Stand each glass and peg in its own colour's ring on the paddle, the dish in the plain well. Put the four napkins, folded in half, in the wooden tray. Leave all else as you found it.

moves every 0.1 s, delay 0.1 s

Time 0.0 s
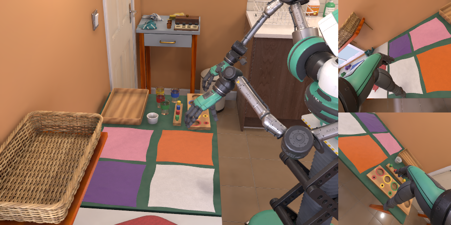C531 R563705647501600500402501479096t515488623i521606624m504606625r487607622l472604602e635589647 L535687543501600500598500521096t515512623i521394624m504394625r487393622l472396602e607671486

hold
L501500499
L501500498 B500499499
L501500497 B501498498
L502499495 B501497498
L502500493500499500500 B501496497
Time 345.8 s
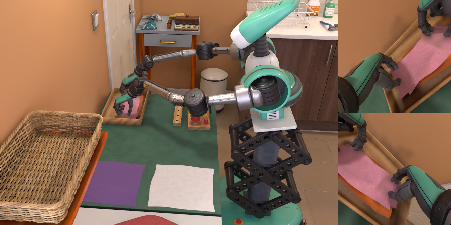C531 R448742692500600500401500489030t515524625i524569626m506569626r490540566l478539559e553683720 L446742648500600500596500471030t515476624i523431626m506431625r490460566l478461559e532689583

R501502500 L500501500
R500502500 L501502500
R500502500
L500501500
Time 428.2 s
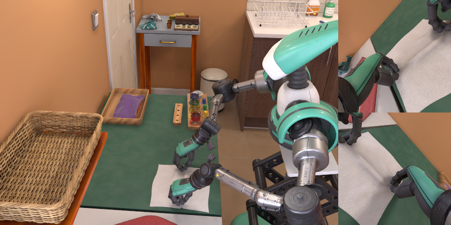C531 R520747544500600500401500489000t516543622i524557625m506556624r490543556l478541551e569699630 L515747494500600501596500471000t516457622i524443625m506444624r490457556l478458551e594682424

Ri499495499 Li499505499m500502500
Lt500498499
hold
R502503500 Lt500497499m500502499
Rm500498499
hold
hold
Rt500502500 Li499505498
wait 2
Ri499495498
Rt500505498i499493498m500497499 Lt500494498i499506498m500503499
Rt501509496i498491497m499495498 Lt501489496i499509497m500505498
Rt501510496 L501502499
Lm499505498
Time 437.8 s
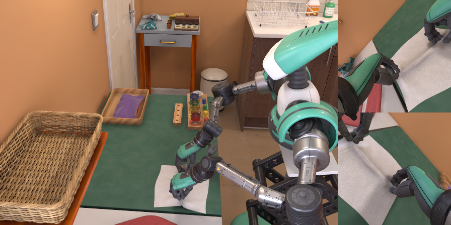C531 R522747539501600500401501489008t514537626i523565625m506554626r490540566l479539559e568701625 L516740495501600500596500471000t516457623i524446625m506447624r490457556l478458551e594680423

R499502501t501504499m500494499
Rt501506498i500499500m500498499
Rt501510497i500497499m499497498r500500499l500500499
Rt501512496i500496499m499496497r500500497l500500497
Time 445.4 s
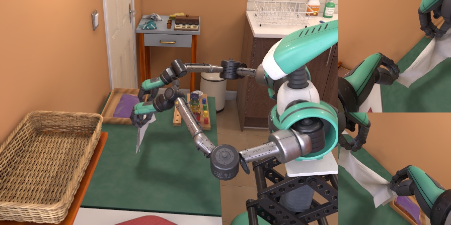C531 R476701601475597502404476489000t517545624i523559624m506552626r490543556l478542551e578682653 L472701558476597502593524471000t516457623i524446625m506447624r490457556l478458551e548685477

R490499521 L490500521
R490499519500500502500 L491499519500500502500
R491499516 L492499516501500502500
R493499514501500502500e501496503 L493499514
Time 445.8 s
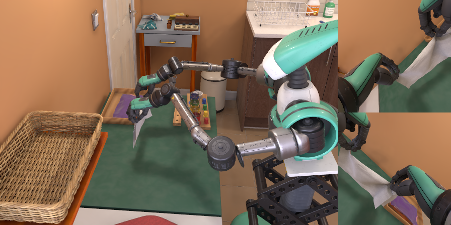C531 R472701610472596502404473488000t517545624i523559624m506552626r490543556l478542551e579682654 L468701566473596502592526471000t516457623i524446625m506447624r490457556l478458551e546683486

R494498512 L494499512500500502500
R495499511 L495499511
R496499509500500501500 L497499509
R497499507 L498500506
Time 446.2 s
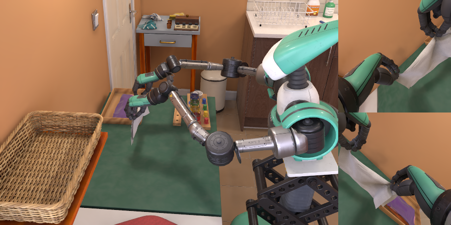C531 R469701615471596503405472488000t517545624i523559624m506552626r490543556l478542551e580681655 L465701571471596502592528471000t516457623i524446625m506447624r490457556l478458551e546682492

L499499503501500501500
hold
hold
hold
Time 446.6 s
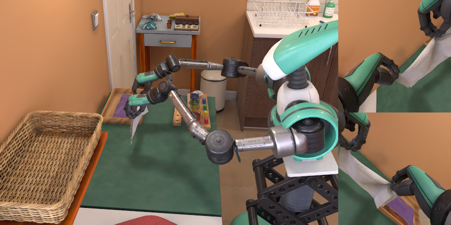C531 R468701616471596503405471488000t517545624i523559624m506552626r490543556l478542551e580681655 L465701573471596503591529471000t516457623i524446625m506447624r490457556l478458551e546682493

L500500500
hold
hold
hold
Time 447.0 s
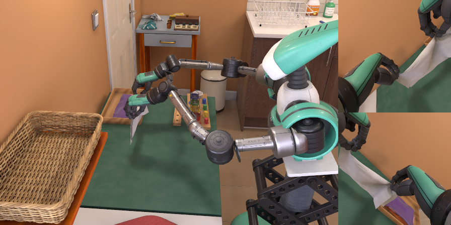C531 R468701616471596503405471488000t517545624i523559624m506552626r490543556l478542551e580681655 L465701573471596503591529471000t516457623i524446625m506447624r490457556l478458551e546682493

hold
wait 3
B502495500
B505486500
B508474500
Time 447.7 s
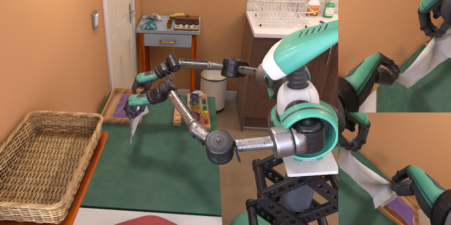C531 R468700616470595503405471488000t517545624i523559624m506552626r490543556l478542551e580681656 L465701573471596504591529471000t516457623i524446625m506447624r490457556l478458551e546682494

B511464500
R500502505499500500500 B515455500
B518447500
B519441500
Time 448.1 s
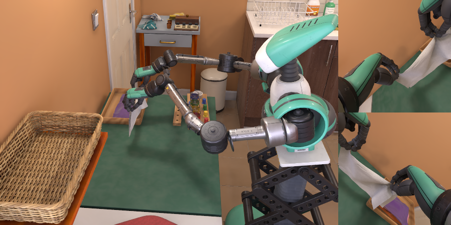C531 R465701634470595503405471488000t517545624i523559624m506552626r490543556l478542551e577681670 L461701590471596503591529471000t516457623i524446625m506447624r490457556l478458551e543682508

B520437501
B521435500
B521435500
B520437500
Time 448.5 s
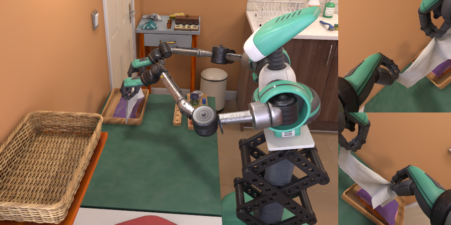C531 R459701661470595503405471488000t517545624i523559624m506552626r490543556l478542551e571681697 L455701618471596503591529471000t516457623i524446625m506447624r490457556l478458551e537682535

R500499499 B519442500
B517449500
B514457500
B511466500
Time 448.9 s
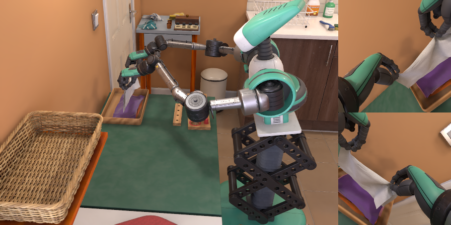C531 R453701685471596502405471488000t517545624i523559624m506552626r490543556l478542551e565681721 L450701642471596503591529471000t516457623i524446625m506447624r490457556l478458551e531682560

B508477500
B504488500
hold
hold
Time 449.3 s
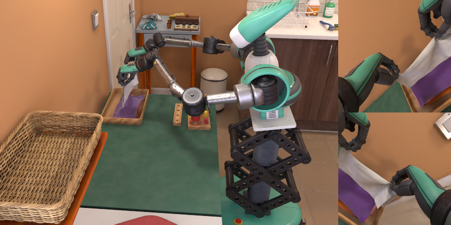C531 R451701694471596502405471488000t517545624i523559624m506552626r490543556l478542551e563681732 L448701650471596503591529471000t516457623i524446625m506447624r490457556l478458551e529682571

hold
hold
hold
hold
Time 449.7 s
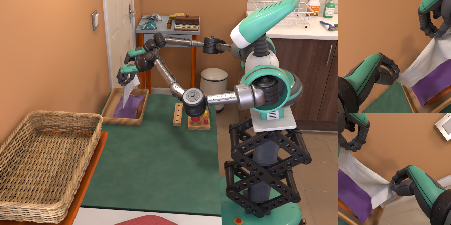C531 R451701693471596503405471488000t517545624i523559624m506552626r490543556l478542551e563681732 L448701650471596503591529471000t516457623i524446625m506447624r490457556l478458551e529682571

hold
hold
hold
hold
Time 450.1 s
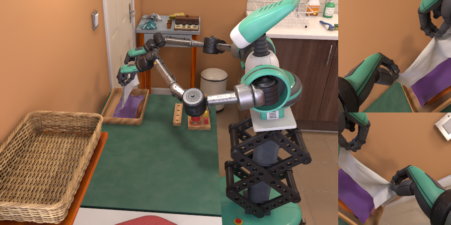C531 R451701693470596503405471488000t517545624i523559624m506552626r490543556l478542551e563681732 L448701650471596503591529471000t516457623i524446625m506447624r490457556l478458551e529682571

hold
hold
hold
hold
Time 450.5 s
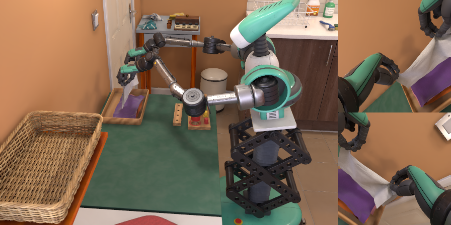C531 R451701693471596503405471488000t517545624i523559624m506552626r490543556l478542551e563681732 L448701650471596503591529471000t516457623i524446625m506447624r490457556l478458551e529682571

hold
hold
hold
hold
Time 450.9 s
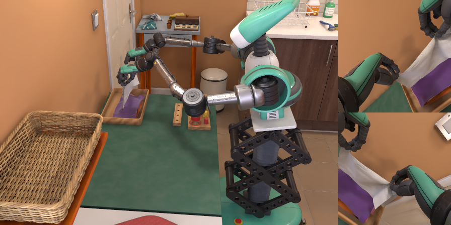C531 R451701693471596503405471488000t517545624i523559624m506552626r490543556l478542551e563681732 L448701650471596503591529471000t516457623i524446625m506447624r490457556l478458551e529682571

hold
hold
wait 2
R504500499500500499500 L504500499500500499500
R508501498 L508499497
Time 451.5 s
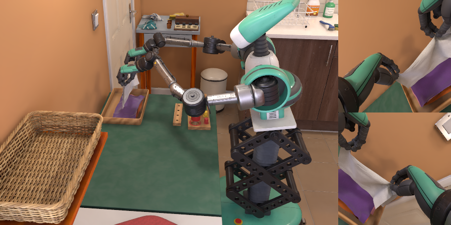C531 R451701693471596503405471488000t517545624i523559624m506552626r490543556l478542551e563681732 L448701650471596503591529471000t516457623i524446625m506447624r490457556l478458551e529682571

R514501496500500497500 L513499495500500497500
R518501495500500496500 L517499494499500496500
R520502494499500496500 L519500494499500496500
R520504494499500496500 L519500494500500496500
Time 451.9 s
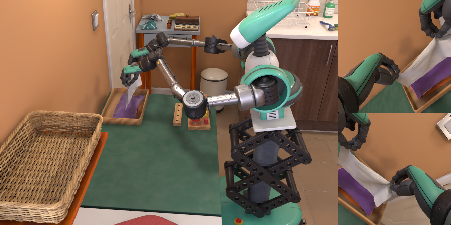C531 R458702692475597503404475488000t517545624i523559624m506552626r490543556l478542551e565681734 L454701648475597503592525471000t516457623i524446625m506447624r490457556l478458551e529683568

R520505495500500495500 L519502494500500495500
R519506496500500495500 L519504495499500495500
R519508497499500495500 L519507497499500495500
R518509498499500496500 L518507498499500496500
